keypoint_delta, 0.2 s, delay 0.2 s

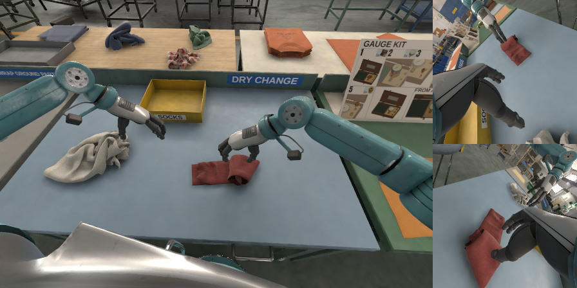R 66 464 295, -5 100 2, -100 -5 8, 56, tips 15 11 124, 21 82 126, 4 82 125. L -234 434 361, -8 100 -1, -99 -8 -12, 96, tips 15 12 123, 21 -106 124, 4 -106 125. Base. Head 15 53. Camera 1395, 0 80 60, 100 0 0

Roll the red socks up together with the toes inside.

R539502495458505496473485515t500499500i500500500m500500500 L500500500t500500500i500500500m500500500 B500500500 E499500
